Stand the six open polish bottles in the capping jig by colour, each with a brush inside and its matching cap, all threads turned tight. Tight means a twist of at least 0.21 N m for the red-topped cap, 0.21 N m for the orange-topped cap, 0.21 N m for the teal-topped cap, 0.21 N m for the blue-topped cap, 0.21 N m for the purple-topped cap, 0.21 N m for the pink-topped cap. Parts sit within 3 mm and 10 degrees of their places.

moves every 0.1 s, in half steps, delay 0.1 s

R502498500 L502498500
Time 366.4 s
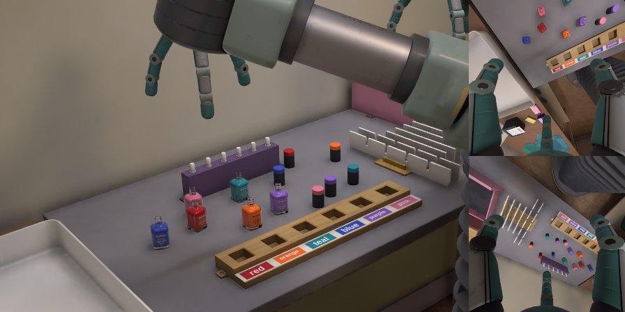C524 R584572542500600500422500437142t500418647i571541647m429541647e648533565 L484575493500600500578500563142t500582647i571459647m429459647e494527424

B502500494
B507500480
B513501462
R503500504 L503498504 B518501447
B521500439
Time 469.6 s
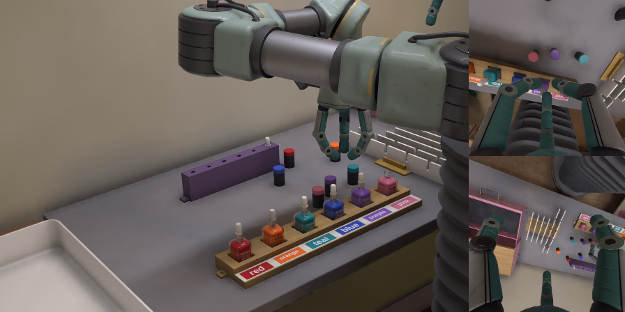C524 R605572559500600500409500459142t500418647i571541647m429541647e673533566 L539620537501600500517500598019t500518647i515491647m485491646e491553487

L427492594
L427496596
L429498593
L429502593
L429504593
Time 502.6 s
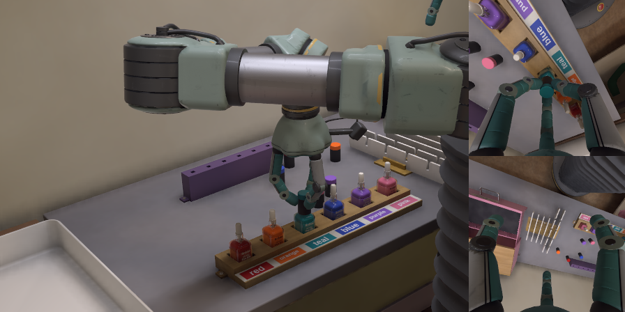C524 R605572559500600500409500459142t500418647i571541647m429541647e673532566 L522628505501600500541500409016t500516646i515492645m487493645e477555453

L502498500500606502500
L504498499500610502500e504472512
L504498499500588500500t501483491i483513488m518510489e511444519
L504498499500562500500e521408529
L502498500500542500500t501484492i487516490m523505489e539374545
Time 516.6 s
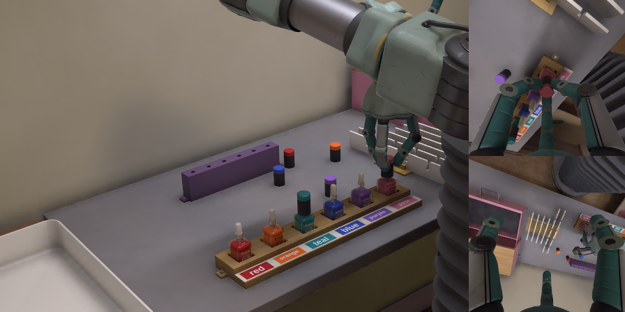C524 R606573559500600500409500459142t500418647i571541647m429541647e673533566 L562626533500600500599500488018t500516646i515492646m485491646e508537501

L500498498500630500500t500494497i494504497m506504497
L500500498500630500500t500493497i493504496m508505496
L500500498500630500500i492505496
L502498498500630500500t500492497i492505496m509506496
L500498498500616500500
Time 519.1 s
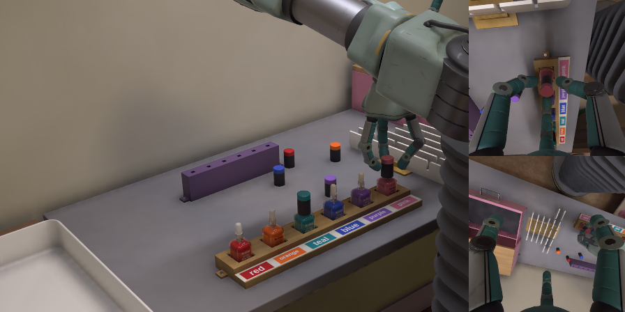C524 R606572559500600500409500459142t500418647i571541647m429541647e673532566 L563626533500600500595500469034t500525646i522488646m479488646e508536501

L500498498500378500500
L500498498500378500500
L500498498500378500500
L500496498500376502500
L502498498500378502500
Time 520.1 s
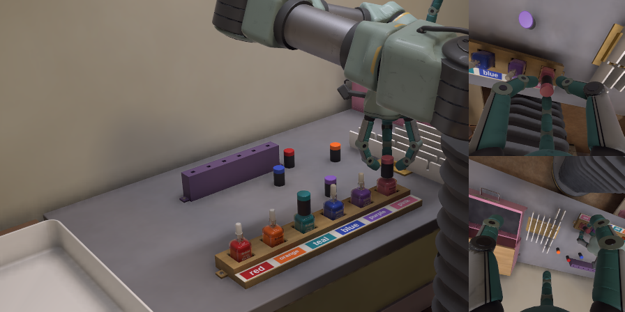C524 R606572559500600500409500459142t500418647i571541647m429541647e673532566 L562626533500600500496500600034t500525646i522488646m479488646e504547500

L500498498500378502500
L502498498500390502500
L502498498500412500500
L502498498502442500500
hold
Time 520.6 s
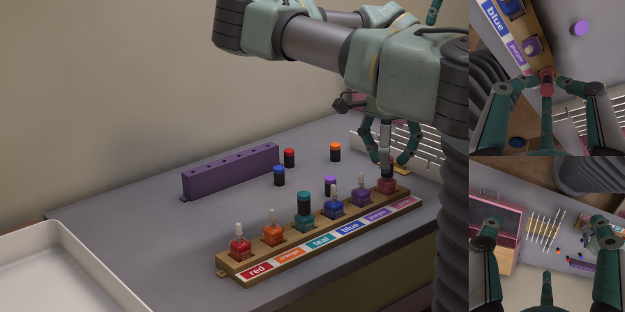C524 R606572559500600500409500459142t500418647i571541647m429541647e673532566 L562626533500600500428500569034t500525646i522488646m479488646e503552500

L500498498500490500500
hold
hold
hold
Lt500492500i497502500m503502500
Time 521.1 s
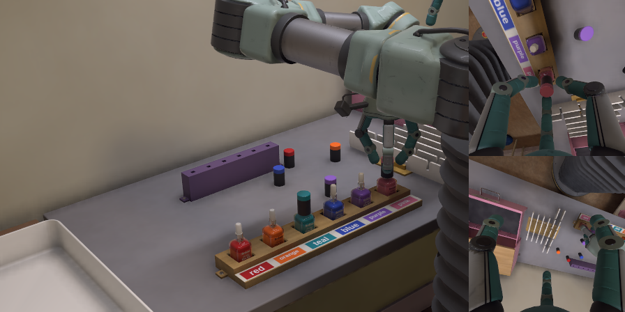C524 R606572559500600500409500459142t500418647i571541647m429541647e673532566 L562626533500600500425500566034t500525646i522488646m479488646e502553500

L502500498t500491500
Lt500496500i496502500
Lt500497500i496502500m503502500
Li496502500
L500498498500508500500i496502500m503502500
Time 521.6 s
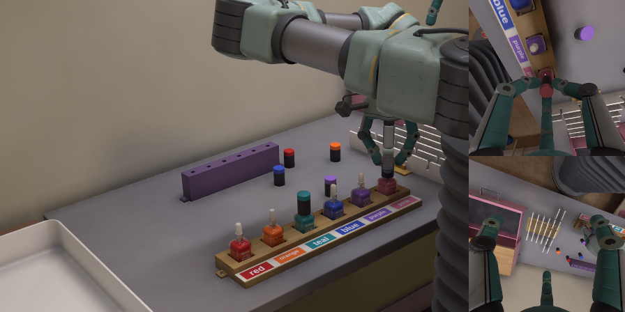C524 R606572559500600500409500459142t500418647i571541647m429541647e673532566 L562627533500600500425500566021t500517646i517490646m483490646e503553500

L500498498500546500500m503502500
L500498498500588500500t500494497i493504496m507504497
L500498500502618500500t500489495i488508493m512507493
L500498498502626500500t500488494i486509491m514508492
L502498498500628500500t500488494i485509491m515508491
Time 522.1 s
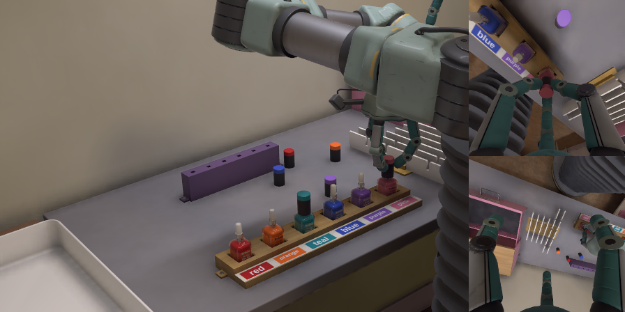C524 R606572559500600500409500459142t500418647i571541647m429541647e673532566 L562627534500600500479500598016t500515646i514492646m485492645e503549500

L502498498500630500500t500487493i484509490m516508491
L502498498500630500500t500486492i482510489m518509489
L500498498500630500500t500486493i482511489
L500498498500630500500i481511488m519510488
L500498498500630500500t500485492i480512487
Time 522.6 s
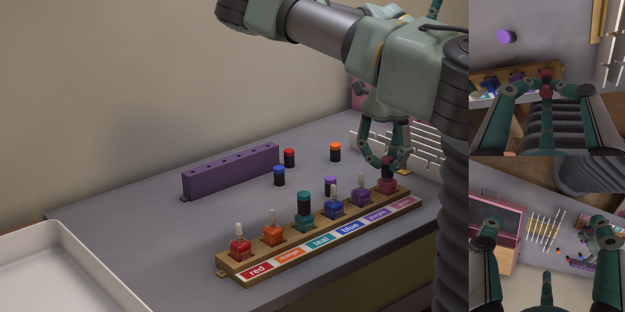C524 R606572559500600500409500459142t500418647i571541647m429541647e673532566 L562627534500600500572500570016t500514645i514492645m485492645e506542501

L500498498500630500500e513472504
L500498498500628500500
L500498498500628500500m519510488
L500498498500630498500
L500498498500630500500
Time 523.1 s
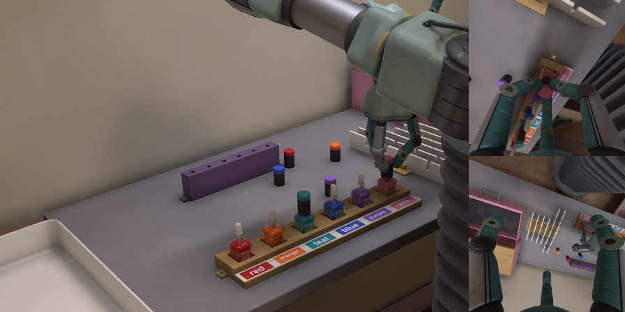C524 R606572559500600500409500459142t500418647i571541647m429541647e673532566 L562627534500600500597500477016t500514645i514492645m486492645e508537502

L500498498500630500500
L500498498500630500500
L502498498500630500500
L500498498500630500500
L500498498500624500500
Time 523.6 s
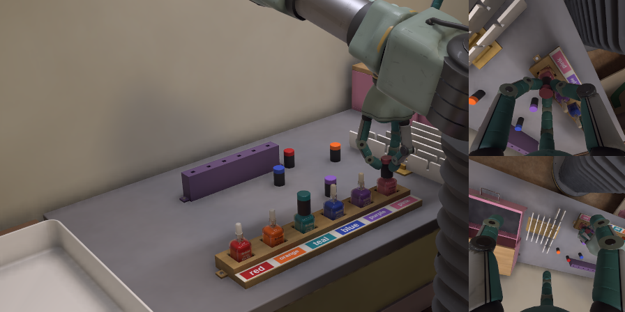C524 R606572559500600500409500459142t500418647i571541647m429541647e673532566 L563627534500600500531500405016t500514645i514492645m486492645e511533502

L500498498500604500500
L500498498500576500500
L500498498500544500500
hold
hold
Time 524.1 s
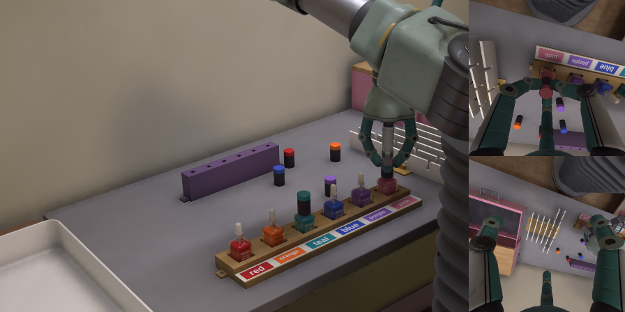C524 R606572559500600500409500459142t500418647i571541647m429541647e673532566 L562627534500600500477500403015t500514645i514492645m486492645e512531502

hold
Lt500488494i484509491m515508491
L502496498t500496498i494503497m505503497
Lt500501500i501500500m499500500
L502496498500492500500t500502500i502499500m499499500
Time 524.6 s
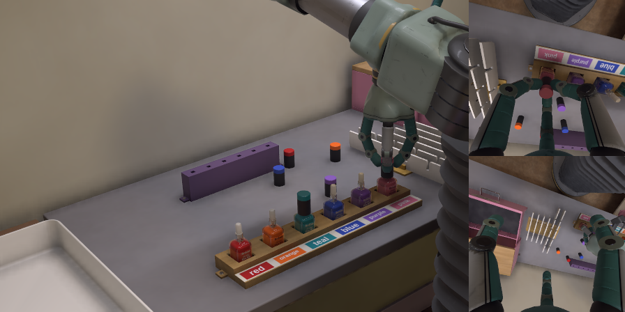C524 R606572559500600500409500459142t500418647i571541647m429541647e673532566 L562627534500600500477500403018t500516645i515491646m484491645e512531503

L500496498500458500500t500503500i503499500m498499500
L500498498500416500500t500504500i503498500m497498500
L500498498502388500500t500506500i504497500m495497500e494512499
L500498498502378500500t500506501m496498501
L499498496500378500500i503498501m498498501
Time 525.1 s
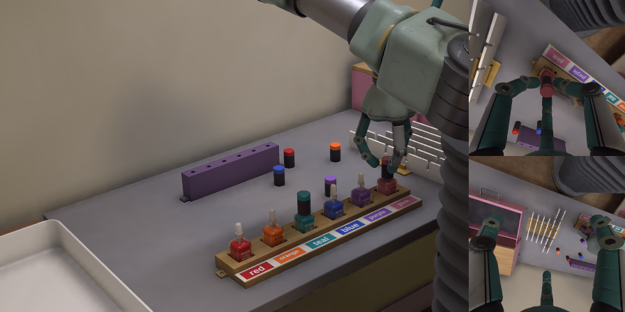C524 R606573559500600500409500459142t500418647i571541647m429541647e673532566 L562627534500600500537500407030t500523646i520489646m479489646e511532502

L499498496500376500500m499499501
L500498498500376500500t500501500
L502498498500376500500
L502498498500376500500
L502498498500376500500
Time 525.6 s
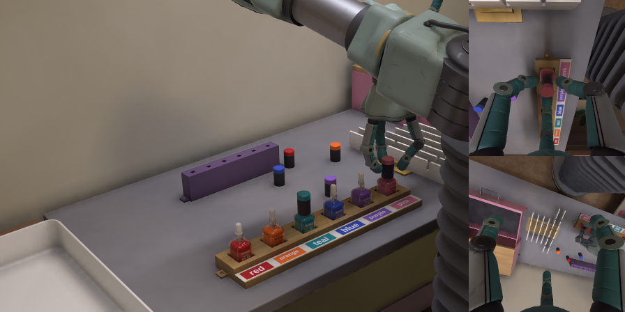C524 R606572559500600500409500459142t500418647i571541647m429541647e673532566 L563627534500600500597500477034t500525646i521488647m478488647e508537502

L500496498500376500500
L499498496500378500500
L500498498500378502500
L500498498500378502500
L500498498500376500500e496520501
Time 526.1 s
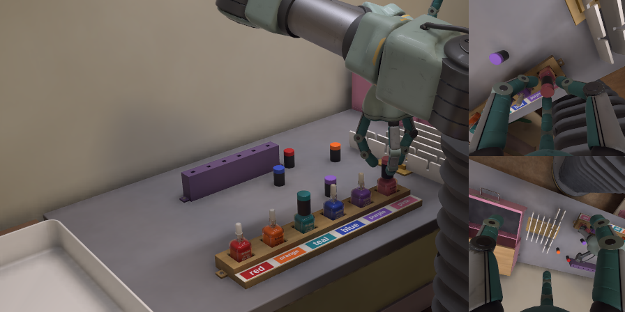C524 R606572559500600500409500459142t500418647i571541647m429541647e673532566 L562627534500600500574500567034t500525646i521488647m478488647e506542501

L500498498500376500500
L502498498500376500500
L502498498500376500500
L500498498500376500500
L500498498500380502500
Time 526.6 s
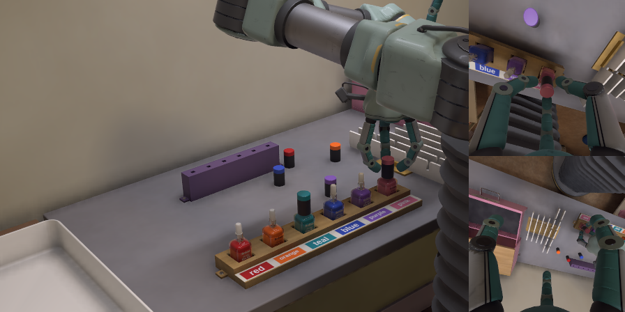C524 R606572559500600500409500459142t500418647i571541647m429541647e673532566 L562627534500600500497500600034t500525646i521488647m478488647e504546501

L502498498500400502500
L502498498500426500500
L502498498502458500500
hold
hold
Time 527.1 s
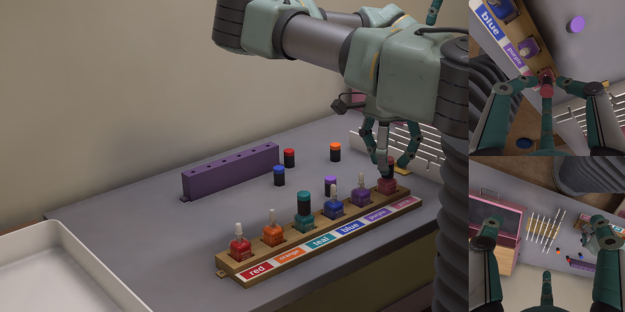C524 R606572559500600500409500459142t500418647i571541647m429541647e673532566 L563627534500600500438500579034t500525646i521488647m478488647e503551500

L500496498
hold
hold
hold
L500500498t500496500i496503500m504502500
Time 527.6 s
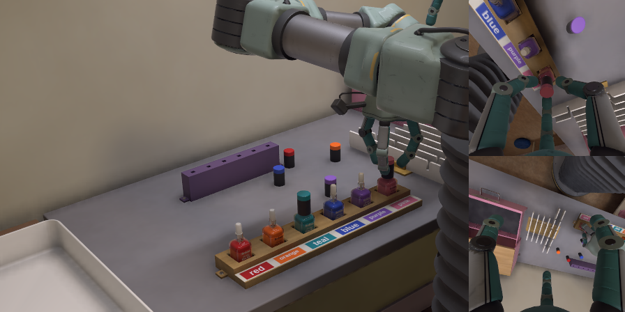C524 R606572559500600500409500459142t500418647i571541647m429541647e673532566 L562627534500600500439500579034t500525646i521488647m478488647e503551500

hold
Lt500496500i495503500m504502500
Lt500496500i495502500m504503500
Lt500496500i496502500m504502500
L502498498500506500500t500499500i498501499m501501499
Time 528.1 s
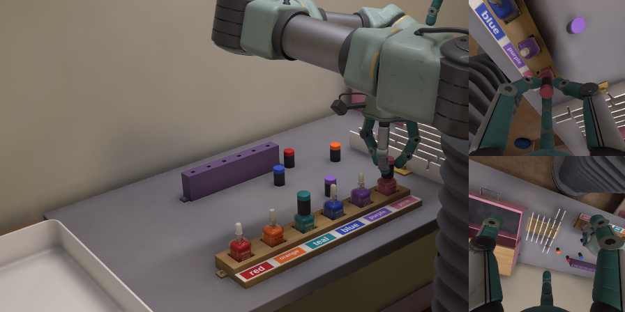C524 R606572559500600500409500459142t500418647i571541647m429541647e673532566 L562627534500600500439500579021t500518646i516491647m484491647e503551500

L502498498500544500500t500495498i492505496m508504496
L502500498500586500500t500490494i485509491m515508491
L500498498500618500500t500484492i479512487m521511487
L500498498500626500500t500484492i478512486m521512487
L500498498500628500500t500482490i475514483m523513484
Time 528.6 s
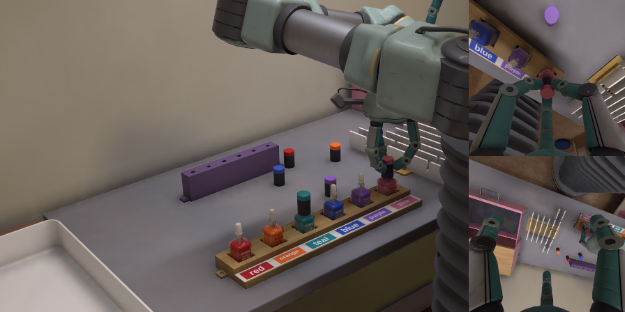C524 R606572559500600500409500459142t500418647i571541647m429541647e673532566 L562628534500600500497500600016t500517645i514492646m486492645e504547501

L502498498500628500500m524513484
L502498498500628500500
L500498498500628500500t500482490i476515483
L500498498500628500500
L500498498500630500500
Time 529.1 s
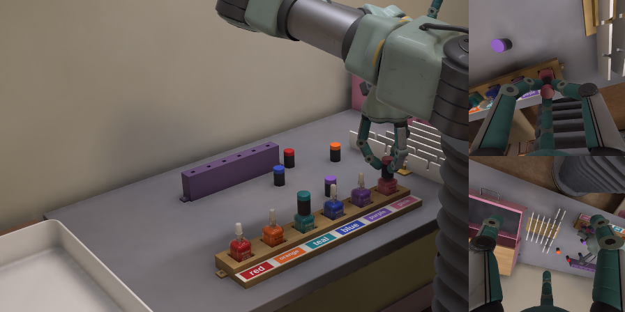C524 R606572559500600500409500459142t500418647i571541647m429541647e673532566 L562628534500600500582500557015t500516645i513492646m486493645e506541502

L502498498500630500500
L500498498500628500500
L500498498500628500500e510476502
L500498498500628500500
L502498498500628500500
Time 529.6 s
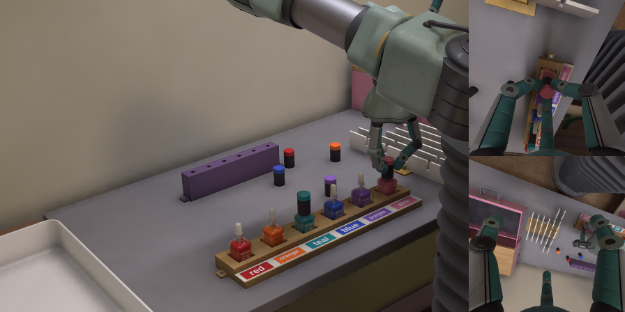C524 R606572559500600500409500459142t500418647i571541647m429541647e673532566 L562628534500600500592500461015t500516645i513492646m486493645e509536502

L502498498500624500500
L499498496500606500500
L500498498500586498500
L500498498500570500500t500484492i479514486m520510488
L500498498500562500500t500488494i484512489m516508491
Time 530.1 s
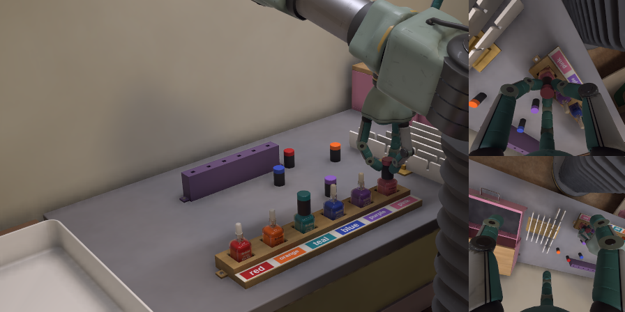C524 R606572559500600500409500459142t500418647i571541647m429541647e673532566 L563628534500600500537500407016t500516645i513492645m485494645e511533502

L500498498500558500500t500487493i483513488m519507490
L497498496500554500500t500485492i482515486m523507487
L497498496500550500500t500483491i481517485m526507485
L498498498500548500500t500482491i481518485m529506484
L496498499500544500500i482519485m530504484
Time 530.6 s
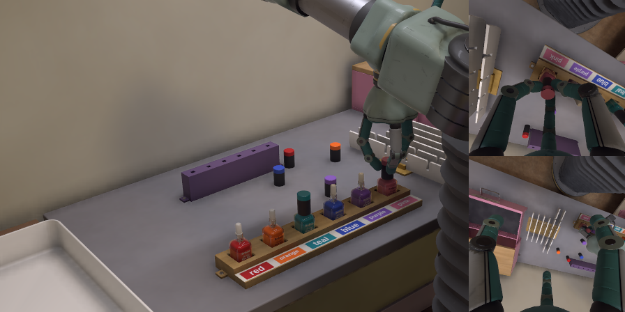C524 R606572560500600500409500459142t500418647i571541647m429541647e673532566 L563628533500600500496500400016t500516645i509490644m482498645e512532503

L496498499500538500500t500483491i484521485m531502484
L494498499502532500500i486522486m531500484
L496498501502526500500t500484491i488523486m531498485
hold
Lt499485492i488525486m529497487
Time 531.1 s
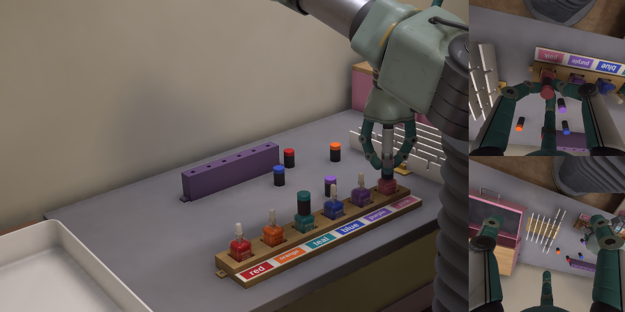C524 R606572559500600500409500459142t500418647i571541647m429541647e673532566 L563628533500600500474500404015t500516645i509488645m484498645e512531503

hold
L500498498500502502500t499485492i489526486m528496487
hold
Lt499485492i490527486m528494487
Lt499488494i490520489m522498490
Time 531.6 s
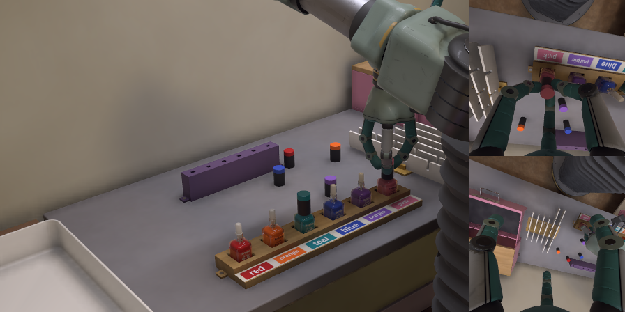C524 R606572559500600500409500459142t500418647i571541647m429541647e673532566 L563628533500600500473500404015t500516645i509489645m484498645e512531503

L500496498t500496498i496506497m507500497
Lt500501500i500499500m499500500
L500496498t500502500i502499500m498499500
L500496498t500503500i503500500m498497500
Lt500504500i504499500m497497500
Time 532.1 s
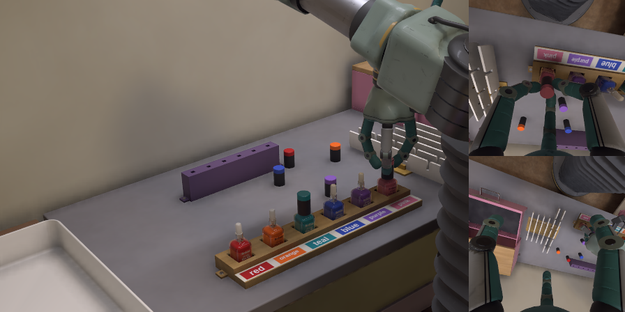C524 R606572560500600500409500459142t500418647i571541647m429541647e673532566 L562628534500600500473500404021t500519645i511486645m482497645e512531503

L500492498500496500500t500506501i508499501m496494501
L500474498500478500500t500504501i508500501m497493501
L498452502500456500500i507501501m498494501
L492444525500428500500m499496501e498476488
L482450553500406500500t500501500e503484495
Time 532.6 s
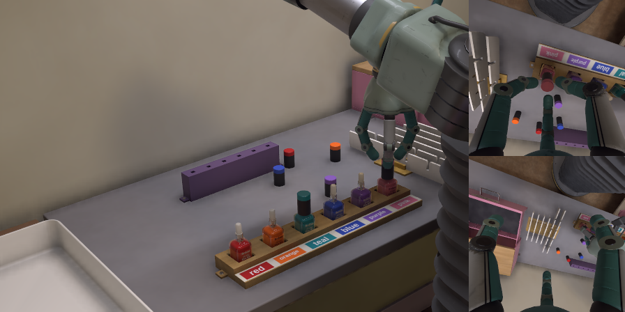C524 R606572559500600500409500459142t500418647i571541647m429541647e673532566 L562621535500600500496500400033t500524646i521487646m478489646e512527501

L472466581500388500500m500498500e509502509
L466480596500378500500m500499500e517514520
L464490600500372500500
L464496600502370500500
L464498600502370502500
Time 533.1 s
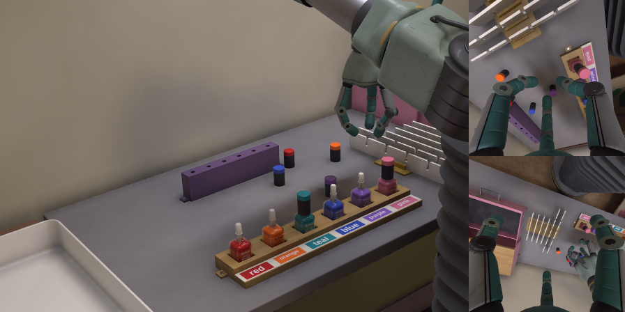C524 R606573560500600500409500459142t500418647i571541647m429541647e673532566 L555617556500600499579499438034t500525646i521487646m478488646e516529505

L463500603502370502500
L461506607500372502500
L461516605502380500500
L470540581502414500500
L481560549502450502500
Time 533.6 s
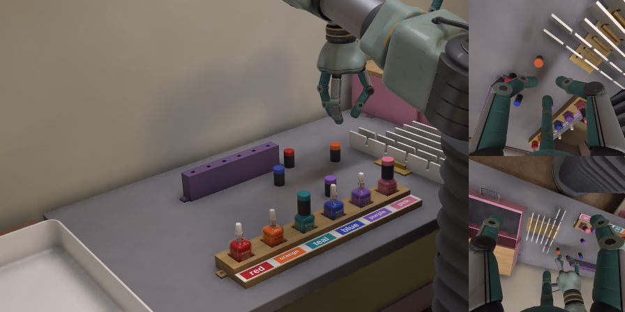C524 R606572560500600500409500459142t500418647i571541647m429541647e673532566 L546620579501600499596500527034t500525646i521487646m478488646e526540515

L491568520
L497560505
L498538498
L500516498502500500500
hold
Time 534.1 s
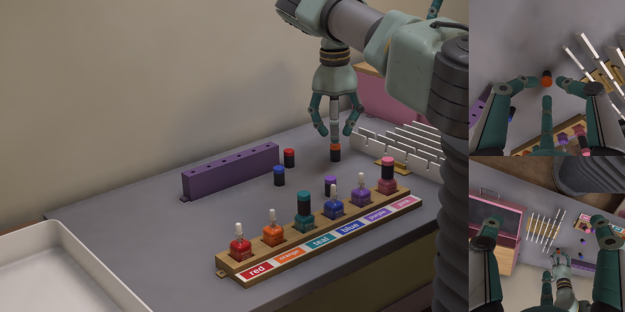C524 R606572559500600500409500459142t500418647i571541647m429541647e673532566 L545632582500600500594500535034t500525646i521487646m478488646e529549518

hold
hold
L501502492
L501510490
L499522490
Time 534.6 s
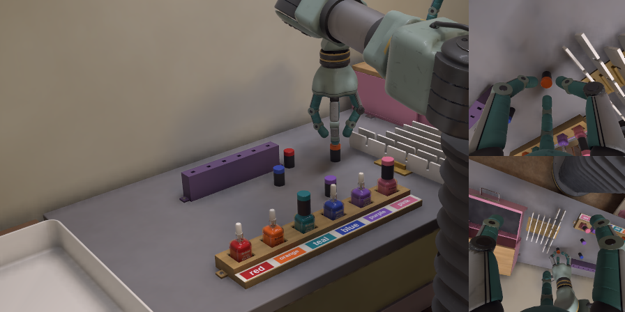C524 R606572560500600500409500459142t500418647i571541647m429541647e673532566 L545633582500600500594500535034t500525646i521487646m478488646e528550517

L499532492
L499528494
L499518496
L500506498
hold
